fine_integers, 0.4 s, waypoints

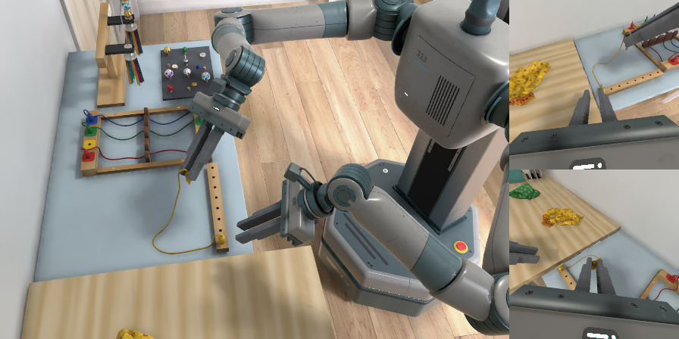R 767 -77 916, 72 29 -63, 37 -93 0, 12. L 727 92 876, 61 -43 -67, -57 -82 0, 21. Base. Camera 981 554 1723, -33 -54 -77, -86 51 1
76729,-7702,91630,-26470,-5082,-12599,1223,72718,9242,87553,25436,-7978,11318,2059,0,0,0

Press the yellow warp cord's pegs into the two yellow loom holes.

78796,-14143,93284,-27145,-3529,-13009,0,73869,5005,82159,25439,-7965,11309,2059,3,-1,2
